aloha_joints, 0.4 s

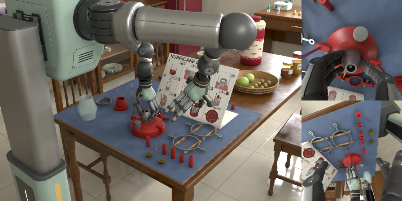R joints 95 74 -120 120 -48 3 -37, 414 -276 236, 7 39 -92, -98 20 1, 118, tips 0 -69 146, 23 101 130, 0 66 147, -23 103 129. L joints 72 7 -110 78 -64 -13 86, 472 4 96, 0 -1 -100, -26 97 -1, 45, tips 0 31 145, 23 -26 146, 0 -32 147, -23 -26 146. Torso joints 890. Base. Camera -565 -949 863, 67 60 -44, 65 -76 -3
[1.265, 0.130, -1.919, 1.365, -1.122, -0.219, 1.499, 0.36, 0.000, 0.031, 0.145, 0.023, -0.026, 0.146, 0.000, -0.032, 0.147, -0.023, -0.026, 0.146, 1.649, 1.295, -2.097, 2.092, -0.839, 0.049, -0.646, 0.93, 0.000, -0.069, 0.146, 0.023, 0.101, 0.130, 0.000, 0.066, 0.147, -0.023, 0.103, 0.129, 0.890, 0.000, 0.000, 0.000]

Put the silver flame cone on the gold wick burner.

[1.273, 0.135, -1.912, 1.380, -1.134, -0.218, 1.508, 0.43, 0.000, 0.036, 0.145, 0.023, -0.032, 0.146, 0.000, -0.038, 0.147, -0.023, -0.033, 0.146, 1.443, 1.120, -2.191, 1.800, -0.717, 0.260, -1.272, 0.71, 0.000, -0.056, 0.145, 0.023, 0.102, 0.130, 0.000, 0.050, 0.146, -0.023, 0.103, 0.129, 0.890, 0.000, 0.000, 0.000]
